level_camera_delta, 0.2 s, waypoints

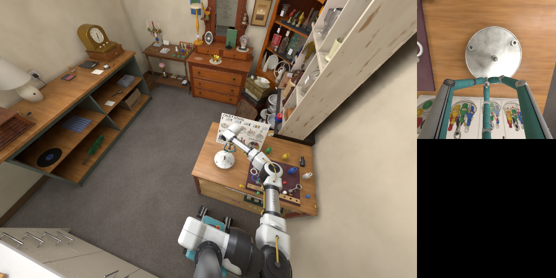R 176 1069 577, 0 100 -1, -68 1 73, 7, tips 0 -10 198, 9 5 198, -8 5 198. Base. Camera 1971, 0 84 55, 100 0 0

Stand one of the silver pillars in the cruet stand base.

R490514520501499500506t500517494i477487490m522487490 B500500500
